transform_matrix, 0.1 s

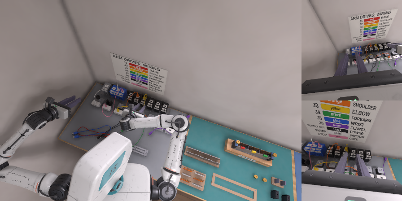R 556 -103 254, 76 -29 -59, -35 -94 0, 32. L 498 265 435, 78 -30 -55, -36 -93 0, 27. Base. Camera 4 -145 1274, 51 -2 -86, 1 -100 3
right matrix: 0.552 -0.354 0.755 0.556 -0.207 -0.935 -0.287 -0.103 0.808 0.002 -0.589 0.254; gripper: 0.032
left matrix: 0.518 -0.357 0.778 0.498 -0.200 -0.934 -0.295 0.265 0.832 -0.003 -0.555 0.435; gripper: 0.027
base: 0.000 0.000 0.000

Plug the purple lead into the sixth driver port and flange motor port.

right matrix: 0.552 -0.354 0.755 0.556 -0.207 -0.935 -0.287 -0.104 0.808 0.002 -0.589 0.254
left matrix: 0.518 -0.357 0.778 0.498 -0.200 -0.934 -0.295 0.264 0.832 -0.003 -0.555 0.435
base: 0.000 0.000 -0.044
